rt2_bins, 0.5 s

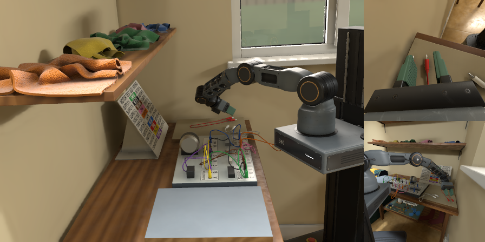R 130 -586 80, -82 -4 -58, -5 100 0, 34. Base. Camera 1025 1191 676, -32 -90 -31, -93 35 -6

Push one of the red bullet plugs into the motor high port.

0 128 128 119 129 129 129 162 128 128 128
